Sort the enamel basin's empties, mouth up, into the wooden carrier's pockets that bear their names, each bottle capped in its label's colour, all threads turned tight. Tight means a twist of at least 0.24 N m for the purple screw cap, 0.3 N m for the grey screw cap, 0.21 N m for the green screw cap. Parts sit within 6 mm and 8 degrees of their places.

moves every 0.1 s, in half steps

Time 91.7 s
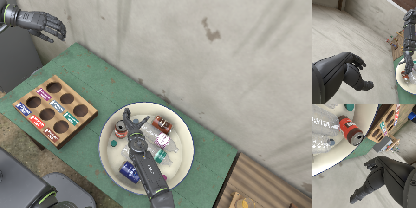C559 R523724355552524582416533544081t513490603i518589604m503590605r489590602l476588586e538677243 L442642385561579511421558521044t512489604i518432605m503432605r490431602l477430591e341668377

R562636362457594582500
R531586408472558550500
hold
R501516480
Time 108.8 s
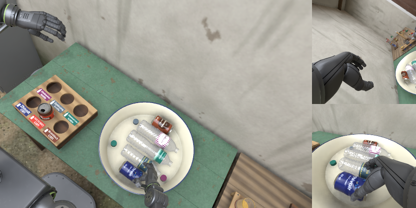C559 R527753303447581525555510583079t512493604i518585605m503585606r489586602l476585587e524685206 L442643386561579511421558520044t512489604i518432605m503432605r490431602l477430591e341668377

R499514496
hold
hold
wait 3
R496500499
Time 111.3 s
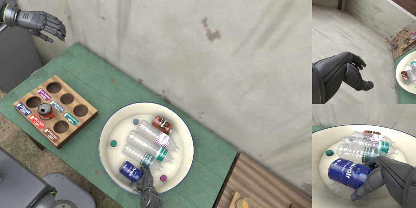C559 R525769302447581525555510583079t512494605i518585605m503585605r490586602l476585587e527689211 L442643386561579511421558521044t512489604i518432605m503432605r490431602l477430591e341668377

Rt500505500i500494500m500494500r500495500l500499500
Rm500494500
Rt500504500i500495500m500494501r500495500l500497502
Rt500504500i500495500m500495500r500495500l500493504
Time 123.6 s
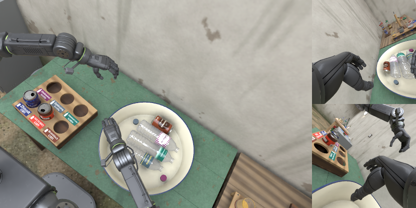C559 R490734343488586550459450576080t512493604i517586605m503585605r489585602l476585587e535705235 L486689383531595497405531499044t512489604i518432605m503432605r490431602l477430591e377668385

R597510436479544519500 L592622484494484523500e609518491
R593510438481546517500 L590624482495482521500e612522485
R589510439481546515500 L588624479497482522500e613524477
R584512440483548516500 L584626479499480520500
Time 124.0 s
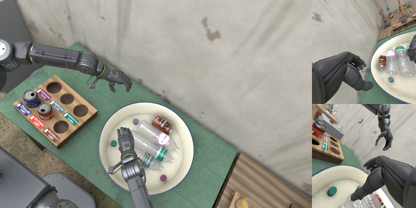C559 R505736333491589544483455588080t512493604i517586605m503585605r489585602l476585587e532696222 L500708381519598496402519490044t512489604i518432605m503432605r490431602l477430591e394671383

R582512442484548514500 L582626479501478520500
R579514446486548514500 L580628478501478518500
R577514447488548512500 L576630478503476519500
R577518449488550512500 L572634479503476517500e608554442
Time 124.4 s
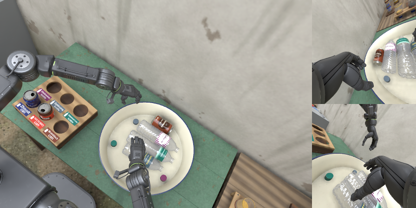C559 R518738324494592538509462592080t512493604i517586605m503585605r489585602l476585587e529688214 L512727378509600497403508479044t512489604i518432605m503432605r490431602l477430591e411677377

R577520449490550511500 L566636482504474515500e603564437
R576532455493550509500e488476484 L551640486504478513500e587588439
R572554465494548509500e497504493 L534642489505482509500e561612447
R562570479495540507500 L515636494503488507500e537620457
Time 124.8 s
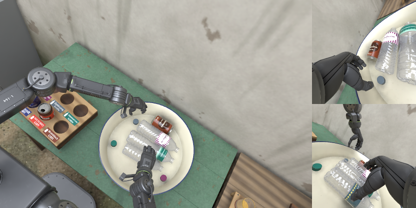C559 R530743317498594535535468588080t512493604i517586605m503585605r489585602l476585587e527683211 L521748375501600499405501468044t512489604i518432605m503432605r490431602l477430591e425689369

R543578497 L505620497e518612464
R523568506498514502500 L498590500e511590471
R509544507 L496556499
hold
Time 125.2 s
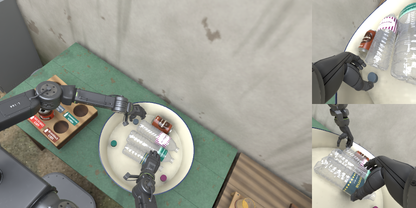C559 R536754317500594534546470584080t512493604i517586605m503585605r489585602l476585587e529689214 L522764375500600499406499465044t512489604i518432605m503432605r490432602l477430591e427703364

hold
hold
hold
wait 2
R496498501 L496496499
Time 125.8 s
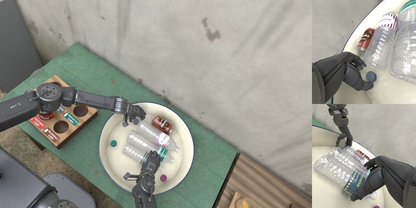C559 R536755317500594534546470584080t512493604i517586605m503585605r489585602l476585587e529689214 L522765375500600500406500465044t512489604i518432605m503432605r490432602l477430591e427705364

R494498501
L496496501
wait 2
L496498499
hold
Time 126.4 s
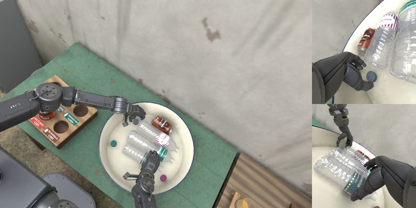C559 R535755317500594534546470584080t512493604i517586605m503585605r489585602l476585587e529690214 L522765375500600500406500465044t512489604i518432605m503432605r490432602l477430591e427705364

hold
R501522506500502498500
R504546513 L496500499
R507566519 L496514499500498498500
R509572520 L494528499e499526492
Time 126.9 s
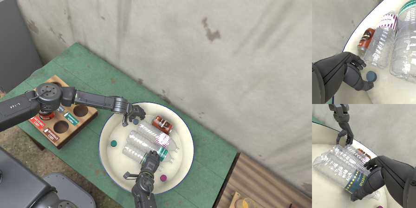C559 R536760319501594534546469583080t512493604i517586605m503585605r489585602l476585587e530693217 L522766375500600500406500465044t512489604i518432605m503432605r490432602l477430591e426705364

R507564517 L494538497e500534486
R504552513 L494538497e502534484
R502536511 L494530497502500500500
R501522506 L496520499
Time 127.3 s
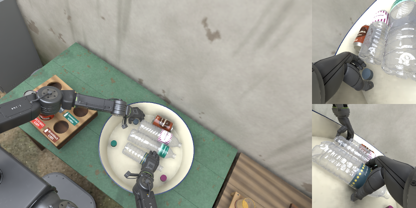C559 R538769321501594534546469583080t512493604i517586605m503585605r489586602l476585587e531699221 L522771375500600500407500465044t512489604i518432605m503432605r490432602l477430591e426709362

R499512504
hold
L496502499
Rt501504500i500496500m500497500r500498500l500499501 Lt500497500i500503500m500502500r500503500l500504500
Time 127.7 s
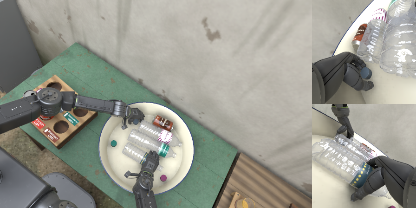C559 R538770322501594534546469583079t512493604i517586605m503584605r489586602l476585587e531700221 L521773375500600501406500465045t512489604i518432605m503432605r490432602l477430591e427710362

R498502500t501506500i500494500m500495500r500496500l500497501 Lt500495500i500505500m500504500r500505500l500507500
Ri500495500m500495500r500496500l500497502 Lt500495500i500505500m500504500r500505500
Rt500508501i500495500m500495500r500496500l500495502 L498498500t500495500i500505500m500504500r500505500l500506500
Rt500507500i500494500m500495500r500496500l500495502 Lt500496500i500505500m500504500r500505500l500506500
